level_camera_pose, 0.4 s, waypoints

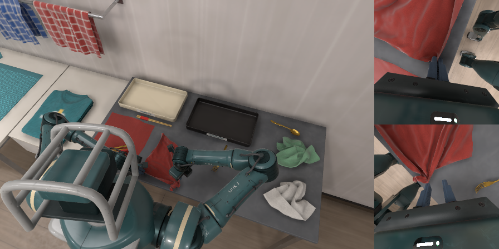R -49 1042 430, -3 100 7, 68 -4 73, 29. L -247 1104 471, 28 94 18, -29 26 -92, 2. Base. Camera 1122, -2 83 56, 100 3 0
R488761357497600507568496573029 L438776368528594518471526408002 B500500500

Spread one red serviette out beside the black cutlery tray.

R488759358501600501576499565029 L438776368528594517471525408000 B499500500
